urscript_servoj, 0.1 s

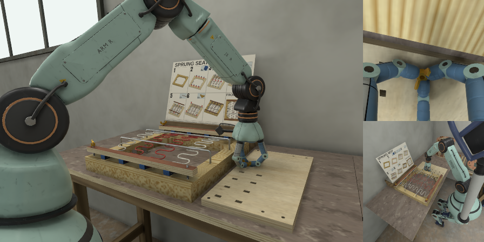R joints 29 33 92 8 45 -16, 452 -256 -2, 0 0 -100, 95 -30 0, 10, tips 0 -15 131, 10 6 131, -10 6 131. Torso joints 152. Base. Camera -234 -480 283, 81 56 -18, 56 -83 -4
servoj([0.4982, 0.5727, 1.6134, 0.1401, 0.7869, -0.2854])
rq_move(238)
set_thumb([0.000, -0.015, 0.131])
set_index([0.010, 0.006, 0.131])
set_middle([-0.010, 0.006, 0.131])
set_torso([0.152])
set_base([0.000, 0.000, 0.0000])

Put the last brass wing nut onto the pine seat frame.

servoj([0.4990, 0.5637, 1.6131, 0.1391, 0.7959, -0.2846])
rq_move(255)
set_thumb([0.000, 0.000, 0.121])
set_index([-0.009, -0.005, 0.113])
set_middle([0.009, -0.005, 0.113])
set_base([0.000, 0.000, 0.0001])
